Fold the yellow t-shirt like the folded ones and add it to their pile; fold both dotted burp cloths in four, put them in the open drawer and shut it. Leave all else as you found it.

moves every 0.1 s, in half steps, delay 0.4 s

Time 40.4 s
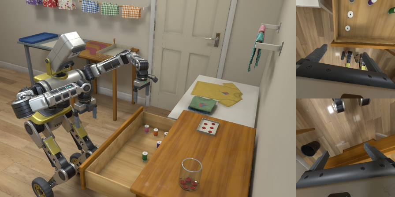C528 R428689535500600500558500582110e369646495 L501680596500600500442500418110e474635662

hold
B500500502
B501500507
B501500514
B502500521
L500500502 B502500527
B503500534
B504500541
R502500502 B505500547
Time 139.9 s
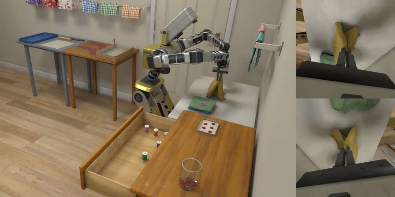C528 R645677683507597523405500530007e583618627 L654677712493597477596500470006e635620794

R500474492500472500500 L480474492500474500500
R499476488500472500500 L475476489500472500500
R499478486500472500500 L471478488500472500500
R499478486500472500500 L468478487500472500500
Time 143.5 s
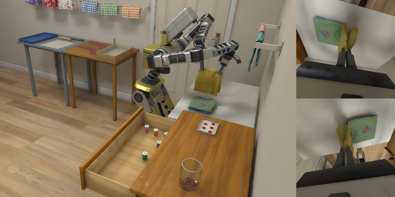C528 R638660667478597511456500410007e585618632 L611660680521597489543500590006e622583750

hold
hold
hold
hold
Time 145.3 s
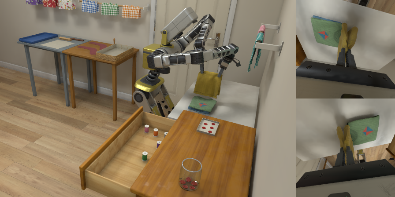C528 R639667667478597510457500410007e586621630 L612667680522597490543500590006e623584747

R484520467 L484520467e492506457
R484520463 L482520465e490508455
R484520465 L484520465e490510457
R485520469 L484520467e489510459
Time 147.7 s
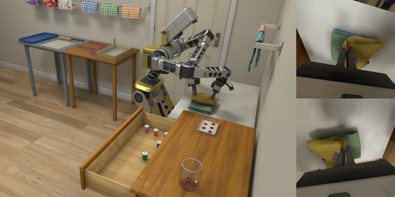C528 R623697633479597510457500410007e568635602 L596697646522597490543500590006e616606704

R490520482 L490518484e501532487
R493514487 L495514487e502526491
R496510491 L496512491e503522493
L499506494
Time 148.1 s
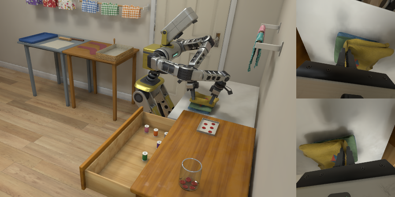C528 R620703628479597510457500410007e565637600 L593703641522597490543500590006e617616700

R500502498
hold
hold
hold
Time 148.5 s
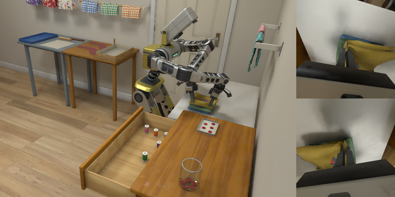C528 R619705626479597510457500410007e564638599 L592705639522597490543500590006e617620698

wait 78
R496498493500500502513 L494498493500500502514
R492496483500500502526 L490496484500502502526e499518494
R487492470 L484492473e495532487
R484486467500500500504 L482486467500500500505e491530486
R489472476 L489472476e490508490
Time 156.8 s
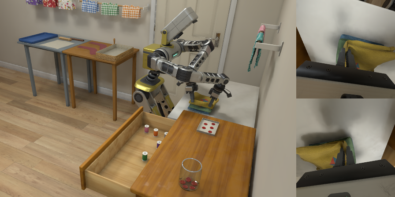C528 R619705626478597510457500410010e563638599 L592705639522597490543500590006e617620698

R496458491500500500504 L496458491500500500503e498488502
R500448500 L502448500
R500446502 L500448502500500500503
R503450505 L501450506
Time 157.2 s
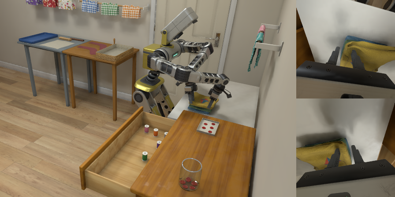C528 R616703620478597511457500410037e560637596 L589703634521597490544500590037e615625695

R507454513500500500505 L507454513
R511458522 L513458522
R512460528 L512460528500500500504
R516462533 L516462533
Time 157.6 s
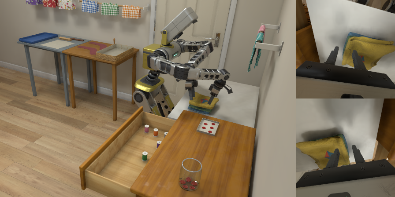C528 R616692620478597511457500410041e559632596 L589692633521597490544500590043e616620697

R519464539500500500504 L519464539
R519470541 L521470538
R516476535 L518476535500500500503
R514484528 L512484528
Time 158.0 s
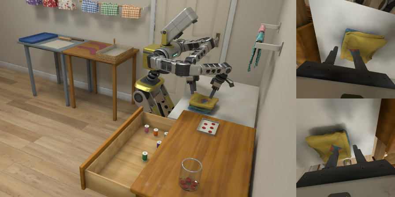C528 R619682626478597510457500410046e562628599 L592682639521597490544500590047e620614703

R511488520 L509488523
R505494511
hold
R500500500
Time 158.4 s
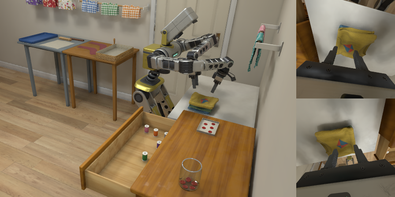C528 R622677633478597510457500410050e567625603 L595677646522597489544500590050e625610710

L500500500
L503500503
R499496494497500495500 L515494513497500495500
R496490491493500485500 L532488524495500489500
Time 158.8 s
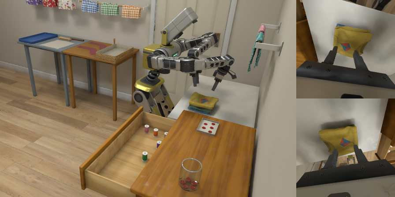C528 R623676635478597510457500410050e568625604 L596676648522597489544500590050e626610711

R493480487489500478500e465474479 L547482537493498485500
R494476483486500474500 L557478545492498481500
R494474483485500470500 L562474548491500479500
R494474483487500470500 L561474546491500477500
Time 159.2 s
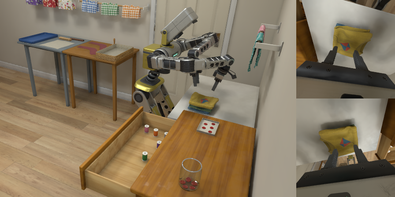C528 R623675634483598508457500410050e566624603 L599675651525596488544500590050e627608714

R497472484487500470500 L559472544489500478500
R499472486485500470500 L559472542489500478500
R502472489485500470500 L556472541491498477500
R502472489485500470500 L553472537491498477500e504478554
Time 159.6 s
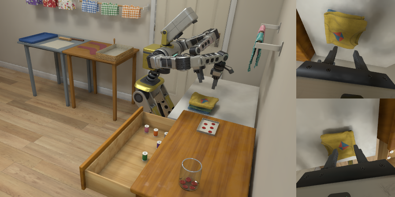C528 R622670630503600498457500410050e556619598 L612670660539590481543500590050e632603727

R502470491485500470500 L552470533491500477500e502480555
R505468495485500470500 L550468532489500478500e502486553
R507468496487500470500 L550468530489500478500e501490551
R509468496487500470500 L549468528489500478500
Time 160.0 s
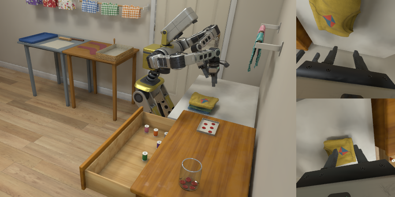C528 R622664628525596487457500410050e548616594 L624664669553581475543500590050e634598739

R510468498485500470500 L549468528490500475500
R510468498486500472500 L549466526490498475500
R510466498485500470500 L546466525489498476500
R510466498485500470500 L544466523489500476500
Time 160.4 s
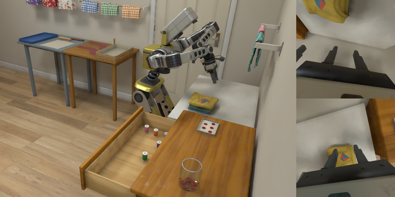C528 R623657627546586478456500410050e543614593 L634657675565569468543501590050e634596751

R508466500485500470500 L540464522489500476500
R508464498487500470500 L537464520489500478500
R508464498487500470500e489494498 L535464519489500478500e493502534
R510464498485500470500e492494502 L533464517489500476500e494498530
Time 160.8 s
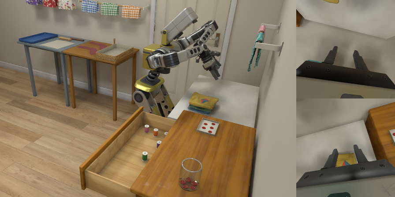C528 R625650626561574470456500410050e540613592 L643651680575556464543500590050e635596760

R510464500485500470500 L528464514489500478500
R508464500485500470500 L525462513491500479500
R508464500485500470500 L523462513491498479500
R509462502485500470500 L521462514491498479500
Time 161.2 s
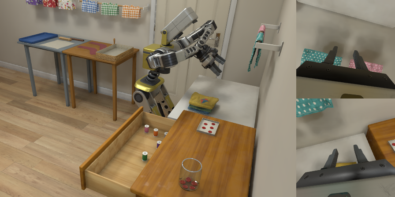C528 R627643626575555464456500410050e538613592 L651643684583539460543500590050e634597768

R509462502485500470500 L519464512492500481500
R507464505485500470500 L517462511490500482500
R505466505488500474500e507498503 L514466507490500484500e493500516
R505472503491500477500e505496503 L510472506493500485500
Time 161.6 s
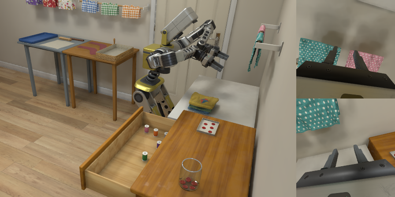C528 R629634626586531458456500410050e538613592 L657634687588521458543500590050e634598773

R504478501492500483500 L507478505495500489500
R504484501493500489500 L505484503496500493500
R502492502497500495500 L502492502
L500496500500500498500
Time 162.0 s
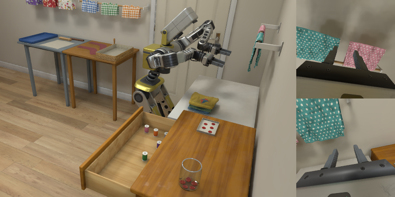C528 R630627627590510457456500410050e540614592 L660627689590508457543501590050e633598777

hold
hold
R500500500
R500494500e500494500 L500494500e500494500
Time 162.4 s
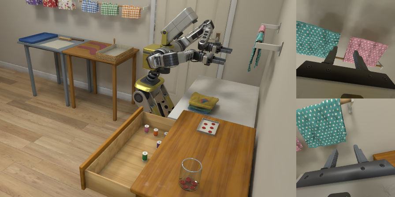C528 R631625627590504457457500410050e540614592 L660625690590504457543501590050e633599778

R500482500e500482500 L500482500e500482500
R500468498e500468500 L500468500e500468500
R500456500e500460500 L500458500e500460500
R500448500e498454500 L500448500e497456503
R500452500e498456500 L500452500e498456502
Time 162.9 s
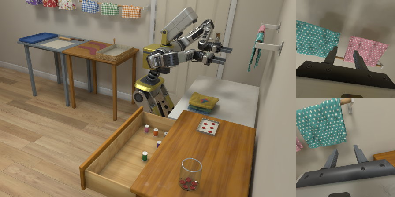C528 R631623627590504457457500410050e540612592 L660623689590504457543500590050e632597778

R500454500e498458500 L500454500e498458502
R500460500e500460500 L500462500e500460500
R500460500e500460500 L500460500e500460500
R500460500e500460500 L500460500e500460500
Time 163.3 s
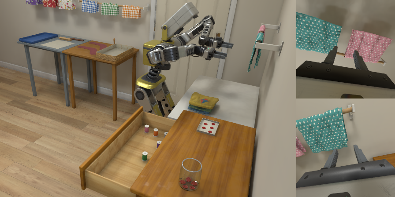C528 R631613627590504457457500410050e540603592 L660613689590504457543500590050e632588778

R500462500e500462500 L500460500e502460500
R500460500e500460500 L500460500e502460500
R500460500e500460500 L500462500e502458498
R500458500e500458500 L500460500e500458498
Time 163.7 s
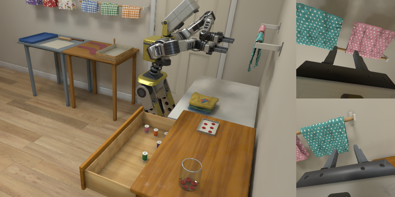C528 R631604627590504457457500410050e540594592 L660604689590504457543500590050e632579778

R500460500e500458500 L500460500e500458500
R500458500e500458500 L500458500e500458500
R500458500e500458500 L500458500e500458500
R500466500e502462500 L500466500e503460497
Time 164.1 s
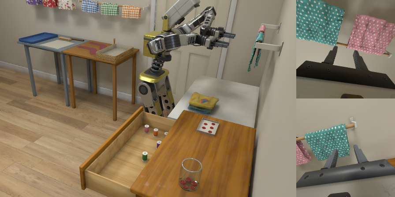C528 R631595627590504457457500410050e540586592 L660595689590504457543500590050e632571778

R500478500e504470499 L500478500e505468495
hold
hold
hold
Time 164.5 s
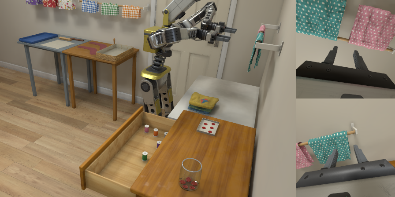C528 R631587627590504457457500410050e540577592 L660587690590504457543500590050e632562778

hold
hold
R502496500495498505500 L501494496508502500500
R506492499490496510500 L503488493517504502500
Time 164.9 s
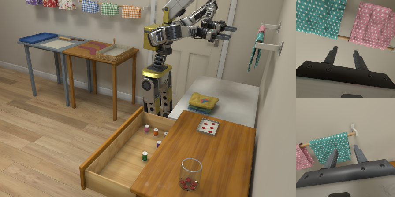C528 R631586627590504457457500410050e541575592 L660586689590504457543500590050e633560777

R509486496485496516500 L506482489523506503500
R513484495482494520503 L507480484530506504503
R515486495479494523500 L508480482533508503500
R515486495479494523500 L508480482533510503500
R515486495479494523500e490472512 L509482484531508503500e480476500
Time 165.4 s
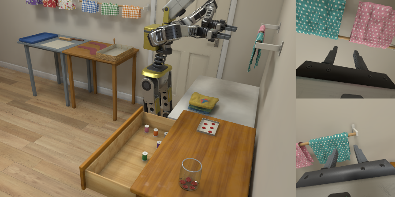C528 R632585627591506458458494409050e539573593 L661585688589508456545494589050e631558779

R515486495480494523500 L511482483531508503500e478474493
R515488493481494525500 L511484483533508503500
R517490492481494525503 L511486483533508503500
R517492492479494523500 L513488483533510503500
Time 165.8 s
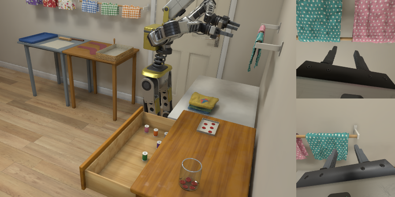C528 R635581626590516460466471411053e537568594 L663580684586522454551472581053e627554779

R517492492479492523500 L513488483533510503503
R517494492480492523500 L513492483533508503500e501490475
R517494492480494523500 L515494482531508503500
R519498492480494523500 L516498482531510503500
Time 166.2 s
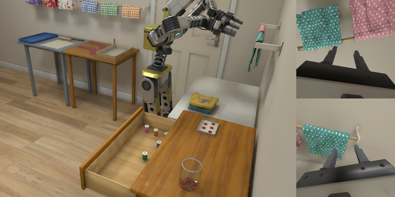C528 R638579624588525461475455414056e537564597 L665577681583534456555457571053e624549777

R519500492480490523500 L515498482531512503500
R519500492480486521500 L515502482528516506500
R519500492482484518500e504490509 L516502480526520507500
R521500493484482520500 L518502480524524507500
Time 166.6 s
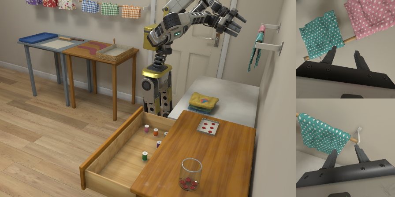C528 R642578623585534461488439421056e539560599 L668576677579546460561443555056e624547771

R521500493484482520500 L518502480524524507500
R523502491484482520500 L518502480524524507500
R523504491484482520500 L518504478524524507500
R523502491484482520500 L520502477524524507500
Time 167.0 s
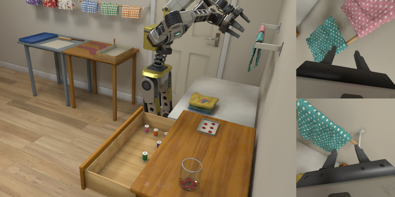C528 R646578621583542464506429430056e540559601 L671576673572557461569436534056e626548766

R523502491484482520500 L520502479524522507500
R523502491484482520500 L522502481524522507500
R522502489484482520500 L524502478524522507500
R524502489484480518500 L526502478524524507500
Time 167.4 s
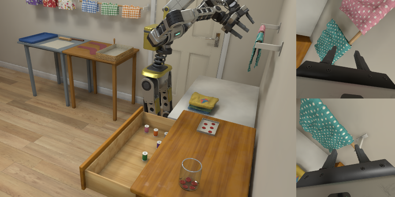C528 R651579619580552470528423442056e543558603 L676576668560569460577437507056e629550760

R524502489484482518500 L524502478524524505500
R523502491485484518500 L520504481522520505500
R519502492487486515500 L519502484517516504500
R513500493490490510500 L516500488513512503500
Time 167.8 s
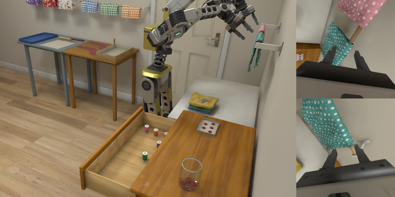C528 R656579617576559474544423455056e548559605 L680577664551578464580442486056e631553749

R509500496493494508500 L510500492509510502500
R505500497497496505500 L505500497504506501500
R502500500 L502500500502502500500
L500500500
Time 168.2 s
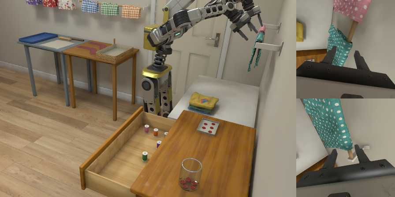C528 R660580615572566476558425469056e554559607 L685578660542585470579449466056e631556737

hold
hold
R505504497 L504504499
R511510493 L507512496
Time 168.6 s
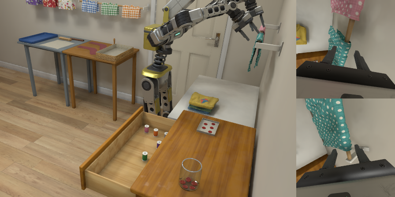C528 R661580615570567477561426471056e555559608 L685578660541586470578450462056e630556735

R516516490 L511520493
R518520490 L514522491
R520522489 L515524493
R520520489500502498500 L513524493
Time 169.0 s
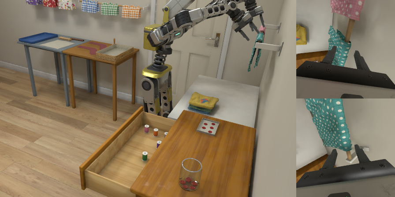C528 R662580614571567477561426471056e555560608 L686578660541586470578450463056e631557735

R518518490 L513520493500498500500
R515516493 L511518493500498500497
R511512493 L509514496
R509508496 L505510497
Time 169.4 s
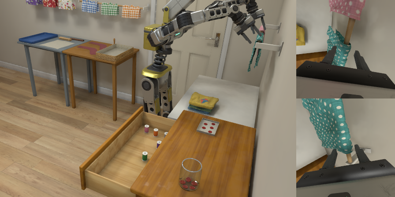C528 R666584612571567476560426471056e558562608 L688583658541586471578450462056e632560733

hold
hold
L500500500
hold
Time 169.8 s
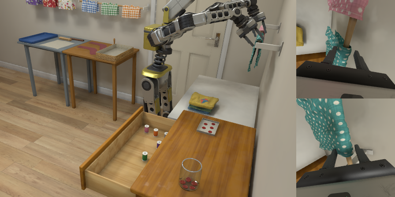C528 R669587611571566476560425471056e560564609 L691586657541586471578450463053e632561732

hold
hold
R500500500500500500497 L500500500500500500497
hold
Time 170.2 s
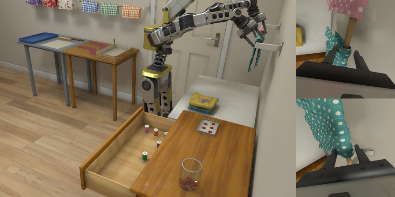C528 R669588611571566476560425471056e561564609 L691587657541586471578450463053e633561731

R500500500500500500497 L500500500500500500497
L500500500500500500497
R500500500500500500497 L500500500500500500497
L500500500500500500497
R500500500500500500497 L500500500500500500497
L500500500500500500497
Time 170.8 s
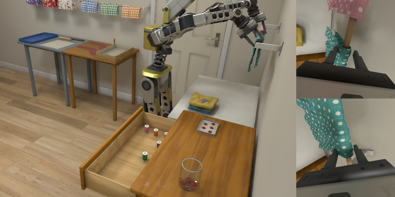C528 R669588611571566476560425471050e561564609 L691587657541586471578450463047e633561731

R500500500500500500497 L500500500500500500497
L500500500500500500497
R500500500500500500497 L500500500500500500497
hold
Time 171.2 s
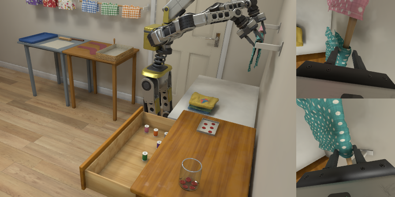C528 R669588611571566476560425471044e561564609 L691587657541586471578450463041e633561731

R500500500500500500497 L500500500500500500497
hold
R500500500500500500497 L500500500500500500497
hold
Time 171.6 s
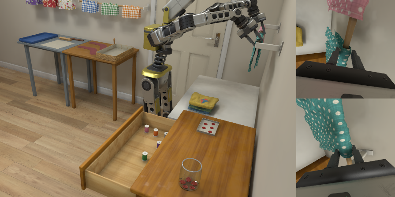C528 R669588611571566476560425471038e561564609 L691587657541586471578450463037e633561731

R500500500500500500497 L500500500500500500497
hold
R500500500500500500497 L500500500500500500497
hold
